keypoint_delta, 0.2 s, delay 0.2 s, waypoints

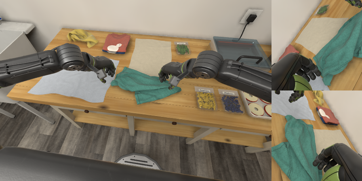R 138 461 343, 1 100 0, -54 1 84, 35, tips 15 22 124, 21 72 125, 4 72 125, -12 72 122, -27 74 109. L -132 461 378, -3 100 3, -56 0 -83, 31, tips 15 -24 124, 21 -70 125, 4 -70 125, -12 -71 122, -27 -73 109. Base. Head 8 56. Camera 1426, 0 83 55, 100 0 0

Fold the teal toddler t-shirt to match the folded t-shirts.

R426527489495499492504499507t500499500i500500500m500500500r500500500l500500500 L506526523501501494491500510t500500500i500500500m500500500r500500500l500500500 B500499500 E499500
